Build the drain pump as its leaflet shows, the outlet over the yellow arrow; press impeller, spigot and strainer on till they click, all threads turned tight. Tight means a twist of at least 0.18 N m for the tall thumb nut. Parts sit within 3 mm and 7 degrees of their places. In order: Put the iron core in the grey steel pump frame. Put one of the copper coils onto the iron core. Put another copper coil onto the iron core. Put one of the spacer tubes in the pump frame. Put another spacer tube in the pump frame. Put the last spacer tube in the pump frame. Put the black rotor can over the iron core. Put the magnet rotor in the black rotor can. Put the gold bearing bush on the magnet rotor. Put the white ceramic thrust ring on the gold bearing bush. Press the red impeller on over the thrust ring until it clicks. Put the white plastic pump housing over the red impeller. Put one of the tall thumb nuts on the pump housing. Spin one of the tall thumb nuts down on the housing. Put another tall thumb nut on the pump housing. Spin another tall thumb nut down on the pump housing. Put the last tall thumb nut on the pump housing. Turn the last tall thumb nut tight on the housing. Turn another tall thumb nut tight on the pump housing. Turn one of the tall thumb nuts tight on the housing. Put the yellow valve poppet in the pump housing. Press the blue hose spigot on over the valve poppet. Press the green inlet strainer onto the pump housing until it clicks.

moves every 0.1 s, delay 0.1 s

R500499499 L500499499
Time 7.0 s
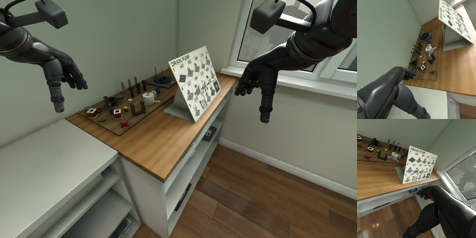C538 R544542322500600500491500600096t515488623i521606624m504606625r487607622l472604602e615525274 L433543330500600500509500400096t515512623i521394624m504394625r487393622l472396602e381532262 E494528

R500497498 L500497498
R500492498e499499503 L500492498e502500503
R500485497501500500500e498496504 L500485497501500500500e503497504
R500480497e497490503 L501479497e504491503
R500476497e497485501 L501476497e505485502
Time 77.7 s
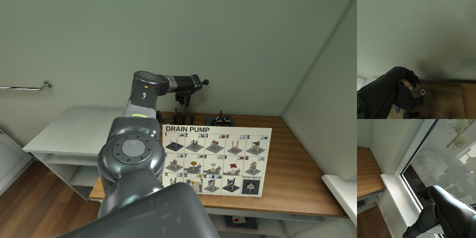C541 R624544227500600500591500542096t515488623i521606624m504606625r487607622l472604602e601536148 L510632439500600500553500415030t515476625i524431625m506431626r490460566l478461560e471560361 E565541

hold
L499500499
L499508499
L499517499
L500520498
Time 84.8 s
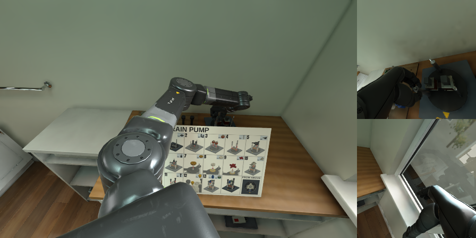C541 R624544227500600500591500542096t515488623i521606624m504606625r487607622l472604602e601536148 L557637406495600500553503415005t515463624i524441625m506444625r490457556l478458551e502566359 E565541

L500503499t500489496i498506498m500506497
L499500499
Lt500486495i498507498m500507497
Lt500484494i499508497m500508496
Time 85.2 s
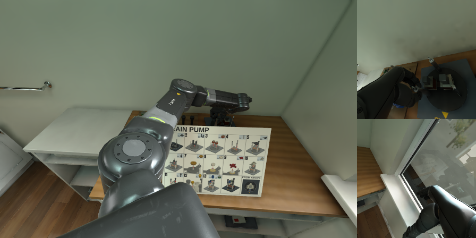C541 R624544227500600500591500542096t515488623i521606624m504606625r487607622l472604602e601536148 L558638407495600501553503415006t515463624i524441625m506444625r490457556l478458551e502566359 E565541

Lt501482493i499509497m500509496
Lt500491497i499505498m500505498
Lt500501500i499500500m499500500
Li499499500m500499500
Lt500502500i500498500m500498500
Lt500502500i500497500m500498500
Lt500502500i500497500m500497500
Lt500508500i500491500m500489500r500501504l500501503
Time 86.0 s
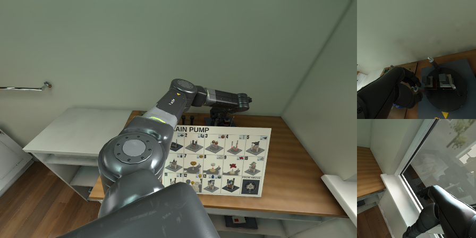C541 R624544227500600500591500542096t515488623i521606624m504606625r487607622l472604602e601536148 L558639406495600501553503415013t515467624i523437625m506441625r490457556l478458551e502566359 E565541

Lt500508500i500493500
Lt500507500i500496500m500493500r500502507l501502506
Ll500501504
L499490499r500499503l500500503
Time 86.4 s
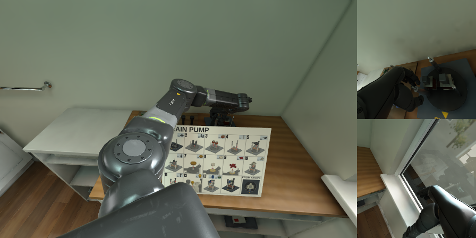C541 R624544227500600500591500542096t515488623i521606624m504606625r487607622l472604602e601536148 L557639406495600501553503415028t515475624i523431625m506431625r490459563l478460556e502566359 E565541

L500474499r500500502l500500502
L495460501r500500502
L488455505
L475464512r500501501l501500501
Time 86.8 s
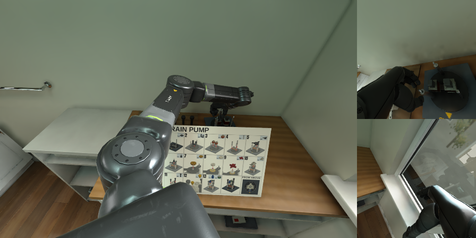C541 R624544227500600500591500542096t515488623i521606624m504606625r487607622l472604602e601536148 L555626407495600501553503415029t515475624i523431625m506431625r490459565l478460558e497561360 E565541

L463482519500500499500r500501501
L453497524e463493505
L450503526500500499500
L452504525500500499500
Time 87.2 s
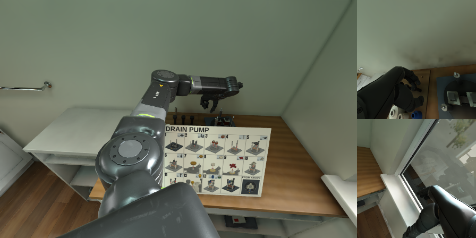C541 R624544227500600500591500542096t515488623i521606624m504606625r487607622l472604602e601536148 L540623416497600501553502415029t515475624i523431625m506431625r490460566l479460559e484558362 E565541

L451504525500500499500
L451503524
L451503524500500499500
L451503525
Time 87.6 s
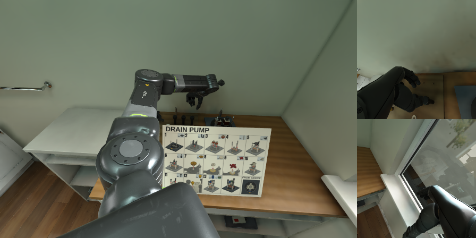C541 R624544227500600500591500542096t515488623i521606624m504606625r487607622l472604602e601536148 L521625427498600500553501415029t515475624i523431625m506431625r490460566l479460559e471558362 E565541

L450503525500500498500
L452503524
L454503523
L464508518
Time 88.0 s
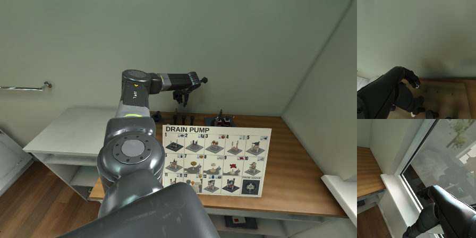C541 R624544227500600500591500542096t515488623i521606624m504606625r487607622l472604602e601536148 L502627437499600500552500415029t515475624i523431625m506431625r490460566l479460559e462558360 E565541

L478515511501500499500
L490516504
L497509500
hold
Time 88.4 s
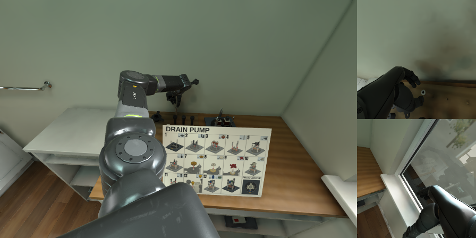C541 R624544227500600500591500542096t515488623i521606624m504606625r487607622l472604602e601536148 L496632440500600500552500415029t515475624i523431625m506431625r490460566l479460559e461559360 E565541

hold
hold
L500508499
L500517499
L500521499
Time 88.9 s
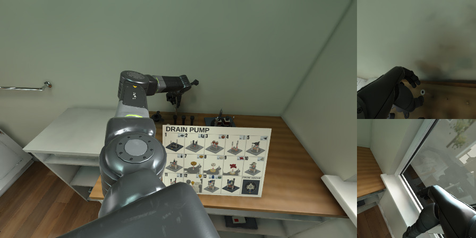C541 R624544227500600500591500542096t515488623i521606624m504606625r487607622l472604602e601536148 L496635440500600500552500415029t515475624i523431625m506431625r490460566l479460559e462560360 E565541

L500517499500499500500
L501510499
L500503499
hold
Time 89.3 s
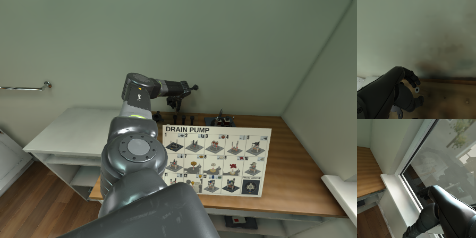C541 R624544227500600500591500542096t515488623i521606624m504606625r487607622l472604602e601536148 L496641440500600500553500415029t515475624i523431625m506431625r490460566l479460559e464562360 E565541

hold
Lt500496500i500503500m500505500
hold
Lt500496500i500503500m500505500
Lt500496500i500503500m500505500
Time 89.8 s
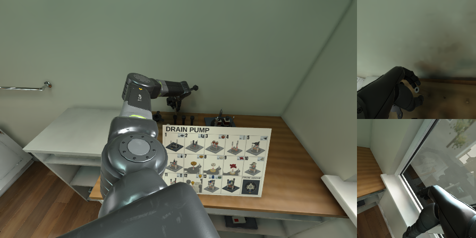C541 R624544227500600500591500542096t515488623i521606624m504606625r487607622l472604602e601536148 L496641440500600500553500415023t515472624i523433625m506435625r490460566l479460559e464562360 E565541

Li500503500m500505500
Lt500497500i500504500m500505500
Lt500497500i500504500m500505500
Lt500496500i500504500m500505500
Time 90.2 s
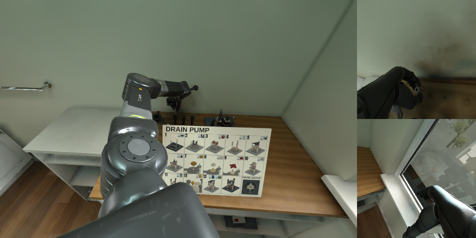C541 R624544227500600500591500542096t515488623i521606624m504606625r487607622l472604602e601536148 L496641440500600500553500415014t515468624i523438625m506441625r490460566l479460559e464562360 E565541

Li500504500m500505500
Lt500501500i500504500m500503500
Lt500499500i500499500m500501499
Lt500491497i499502499m500504498r500500499
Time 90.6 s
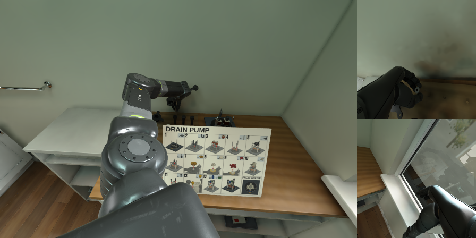C541 R624544227500600500591500542096t515488623i521606624m504606625r487607622l472604602e601536148 L496641440500600500553500415010t515468625i524442625m506445626r490460566l479460559e464562360 E565541

Lt501482494i499505498m500506496r500500497l500500497
Lt502479493i499509497m500509496
Lt501481493m499509495r500500497
Lt501483494i498509497r500500497l501499498
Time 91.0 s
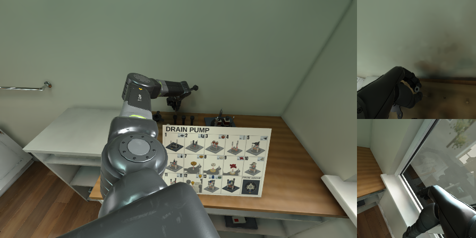C541 R624544227500600500591500542096t515488623i521606624m504606625r487607622l472604602e601536148 L496641440500600500553500415006t516464624i524441625m507445625r490460563l479460556e464562360 E565541

L500490498t500486495i498508497m499509496l501499498
L501474498t500489497i498506498m500507497r500500497l500499498
L508463496501503500500m500506497r500500497l500500498
L522463491501508500500l500500498
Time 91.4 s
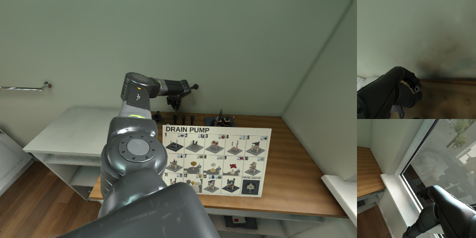C541 R624544227500600500591500542096t515488623i521606624m504606625r487607622l472604602e601536148 L496637440500600500553500415006t516464624i524441625m506445625r490460560l479459554e463560360 E565541

L536471485501513501500t500486495i499507498m500507497r500499498l500499498
L545479482500516501500t499487495m500506497l500499498
L550484481500517500500t499488496r500499498
L551486481500517500500t499489496r499499499e511497503
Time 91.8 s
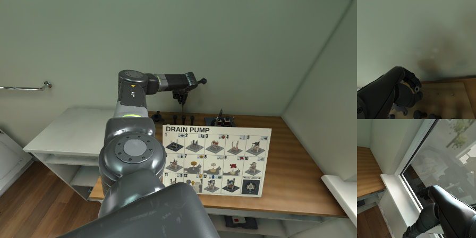C541 R624544227500600500591500542096t515488623i521606624m504606625r487607622l472604602e601536148 L511625434499600501537501407006t516464624i524441625m506445625r490459558l478458552e462558360 E565541

L550486481501518500500e513495504
L550485480501518500500
L550485480501518500500i499506498r500498499
L550485480500517500500
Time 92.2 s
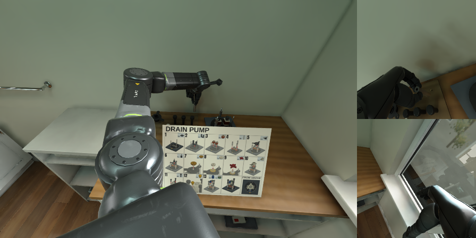C541 R624544227500600500591500542096t515488623i521606624m504606625r487607622l472604602e601536148 L530620427500600502514502401006t516465624i524441625m506445625r490459557l478458551e468556361 E565541

L550485480500518500500
L550485480501518499500
L550485480501518499500
L550485480501517499500
